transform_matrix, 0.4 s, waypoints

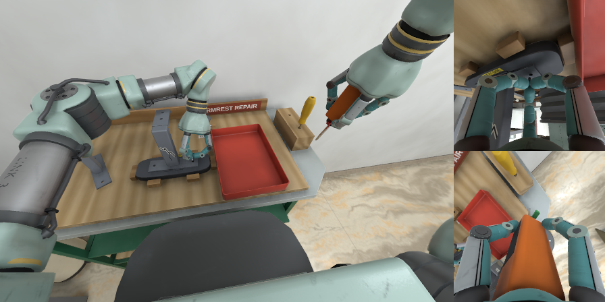R 372 -321 1099, 28 -8 -96, -90 -36 -23, 41, tips 0 -28 145, 28 16 146, -23 12 146. L 445 53 918, -42 24 -88, -4 -97 -24, 6, tips 0 11 132, 9 -5 132, -10 -6 133. Base. Head -8 48. Camera 104 -14 1317, 66 -10 -75, -15 -99 0
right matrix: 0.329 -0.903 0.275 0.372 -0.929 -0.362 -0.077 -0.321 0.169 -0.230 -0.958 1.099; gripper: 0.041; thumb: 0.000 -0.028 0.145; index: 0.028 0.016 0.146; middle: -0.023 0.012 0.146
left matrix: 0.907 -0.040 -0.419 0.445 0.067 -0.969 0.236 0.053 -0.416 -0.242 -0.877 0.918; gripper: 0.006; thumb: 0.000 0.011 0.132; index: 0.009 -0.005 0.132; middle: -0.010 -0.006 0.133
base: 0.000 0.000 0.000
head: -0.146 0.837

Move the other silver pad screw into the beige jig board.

right matrix: 0.329 -0.903 0.275 0.372 -0.929 -0.362 -0.077 -0.321 0.169 -0.230 -0.958 1.100; gripper: 0.026; thumb: 0.000 0.001 0.129; index: -0.010 -0.006 0.121; middle: 0.013 -0.008 0.119
left matrix: 0.876 0.143 -0.461 0.456 0.237 -0.960 0.152 0.047 -0.421 -0.242 -0.874 0.939; gripper: 0.003; index: 0.009 -0.004 0.132; middle: -0.009 -0.005 0.132
